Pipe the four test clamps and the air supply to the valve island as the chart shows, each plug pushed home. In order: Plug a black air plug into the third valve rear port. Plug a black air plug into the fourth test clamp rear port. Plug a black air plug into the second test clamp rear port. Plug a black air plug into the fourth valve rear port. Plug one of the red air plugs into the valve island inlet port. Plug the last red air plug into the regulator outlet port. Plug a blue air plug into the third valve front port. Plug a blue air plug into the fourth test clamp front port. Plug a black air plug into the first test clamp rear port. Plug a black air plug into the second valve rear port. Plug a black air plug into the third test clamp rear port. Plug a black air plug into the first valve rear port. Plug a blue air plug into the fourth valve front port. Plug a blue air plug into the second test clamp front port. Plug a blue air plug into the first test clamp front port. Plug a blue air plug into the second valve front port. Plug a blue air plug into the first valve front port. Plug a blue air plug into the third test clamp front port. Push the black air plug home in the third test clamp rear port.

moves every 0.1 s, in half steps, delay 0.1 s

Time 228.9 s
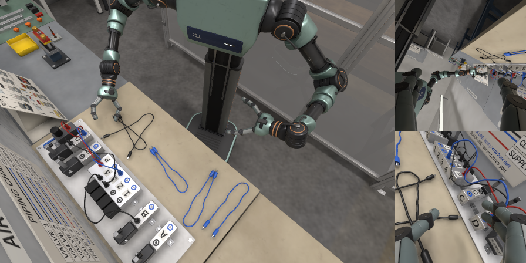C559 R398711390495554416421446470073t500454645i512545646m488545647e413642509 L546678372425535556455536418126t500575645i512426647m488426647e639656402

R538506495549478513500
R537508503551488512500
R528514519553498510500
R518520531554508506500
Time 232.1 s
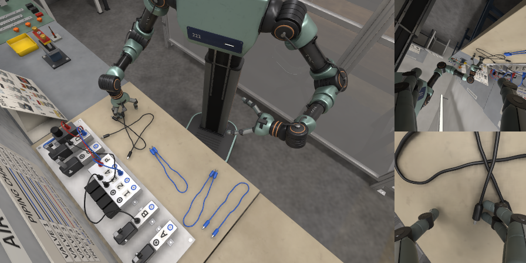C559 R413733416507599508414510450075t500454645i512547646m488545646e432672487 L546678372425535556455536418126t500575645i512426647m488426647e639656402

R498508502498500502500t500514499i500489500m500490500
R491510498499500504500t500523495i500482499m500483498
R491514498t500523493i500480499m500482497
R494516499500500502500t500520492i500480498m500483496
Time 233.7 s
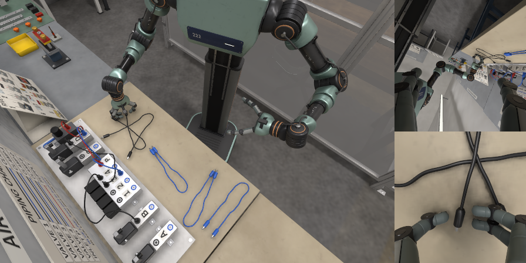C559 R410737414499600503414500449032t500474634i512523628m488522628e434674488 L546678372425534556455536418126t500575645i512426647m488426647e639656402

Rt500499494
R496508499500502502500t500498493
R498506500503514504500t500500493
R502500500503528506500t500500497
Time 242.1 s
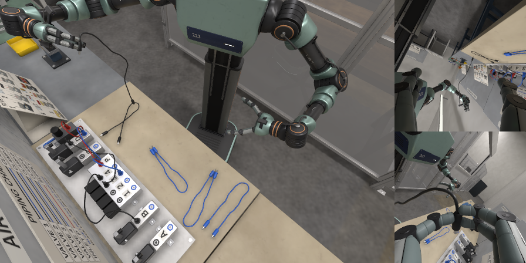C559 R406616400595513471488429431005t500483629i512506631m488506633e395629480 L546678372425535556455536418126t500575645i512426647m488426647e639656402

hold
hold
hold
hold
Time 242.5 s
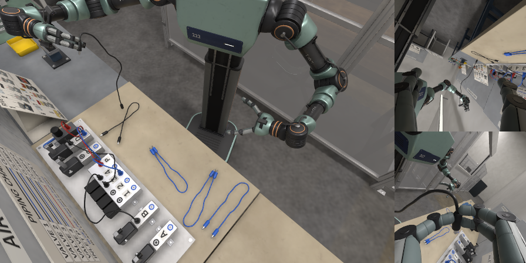C559 R406616400595513471488429431005t500483629i512506631m488506633e395629480 L546678372425535556455536418126t500575645i512426647m488426647e639656402

hold
hold
hold
hold
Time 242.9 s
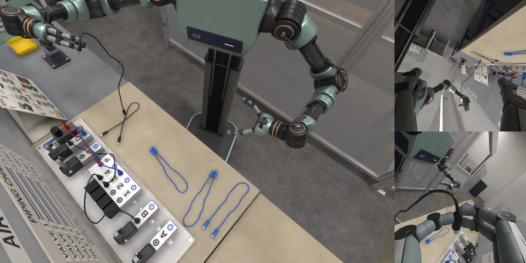C559 R406616400595513471488429431005t500483629i512506631m488506633e395629480 L546678372425535556455536418126t500575645i512426647m488426647e639656402

hold
hold
hold
hold
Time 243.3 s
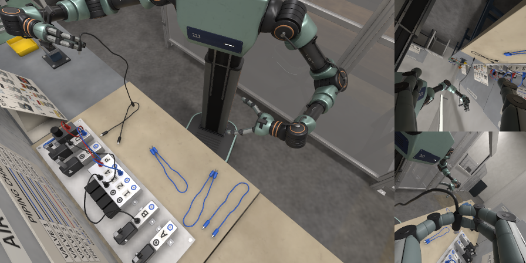C559 R406616400595513471488429431005t500483629i512506631m488506633e395629480 L546678372425535556455536418126t500575645i512426647m488426647e639656402

hold
hold
hold
hold
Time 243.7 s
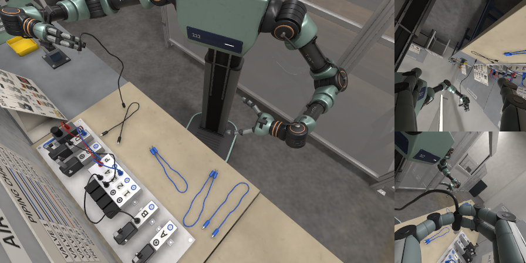C559 R406616400595513471488429431005t500483629i512506631m488506633e395629480 L546678372425535556455536418126t500575645i512426647m488426647e639656402

hold
hold
hold
hold
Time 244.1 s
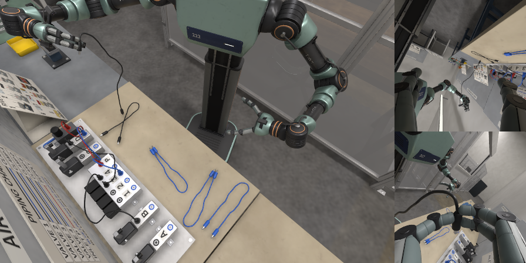C559 R406616400595513471488429431005t500483629i512506631m488506633e395629480 L546678372425535556455536418126t500575645i512426647m488426647e639656402

hold
hold
hold
hold
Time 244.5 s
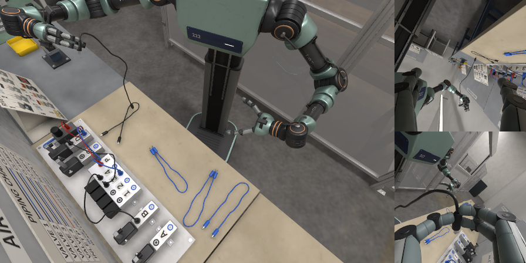C559 R406616400595513471488429431005t500483629i512506631m488506633e395629480 L546678372425535556455536418126t500575645i512426647m488426647e639656402

hold
hold
hold
hold
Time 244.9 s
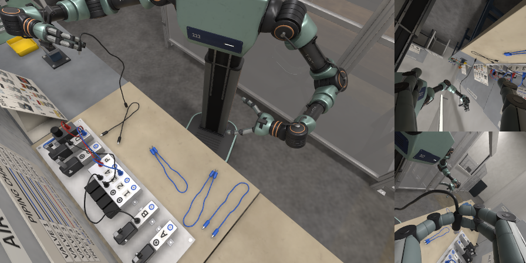C559 R406616400595513471488429431005t500483629i512506631m488506633e395629480 L546678372425535556455536418126t500575645i512426647m488426647e639656402

hold
hold
hold
hold
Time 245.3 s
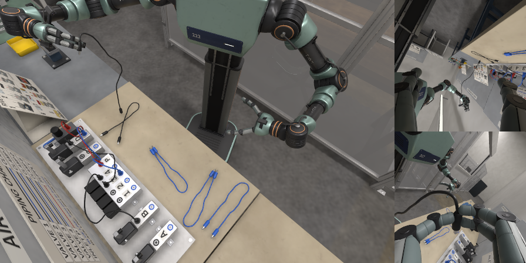C559 R406616400595513471488429431005t500483629i512506631m488506633e395629480 L546678372425535556455536418126t500575645i512426647m488426647e639656402

hold
hold
hold
hold
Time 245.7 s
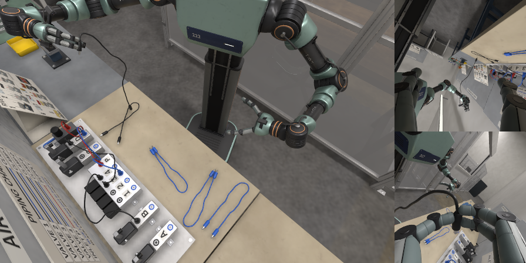C559 R406616400595513471488429431005t500483629i512506631m488506633e395629480 L546678372425535556455536418126t500575645i512426647m488426647e639656402

hold
hold
hold
hold
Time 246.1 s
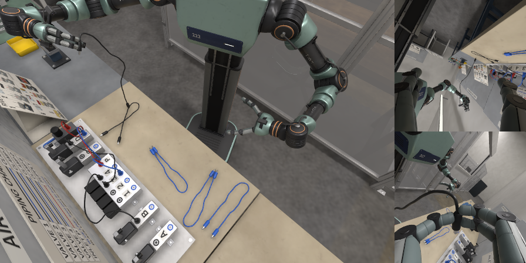C559 R406616400595513471488429431005t500483629i512506631m488506633e395629480 L546678372425535556455536418126t500575645i512426647m488426647e639656402

hold
hold
hold
hold
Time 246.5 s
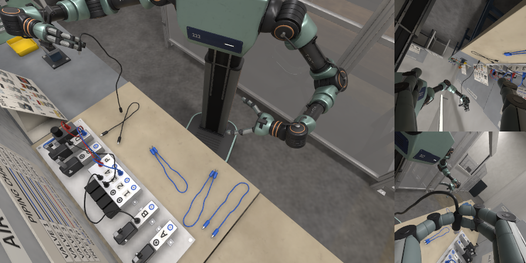C559 R406616400595513471488429431005t500483629i512506631m488506633e395629480 L546678372425535556455536418126t500575645i512426647m488426647e639656402

hold
hold
hold
hold
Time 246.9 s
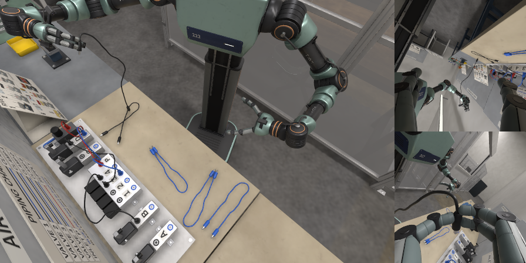C559 R406616400595513471488429431005t500483629i512506631m488506633e395629480 L546678372425535556455536418126t500575645i512426647m488426647e639656402

hold
hold
hold
hold
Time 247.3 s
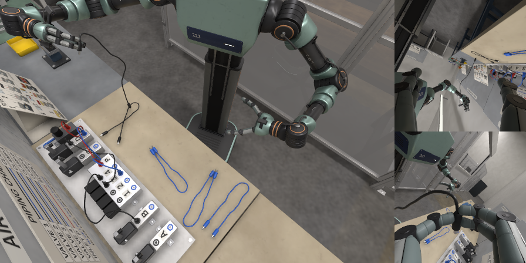C559 R406616400595513471488429431005t500483629i512506631m488506633e395629480 L546678372425535556455536418126t500575645i512426647m488426647e639656402

hold
hold
hold
hold
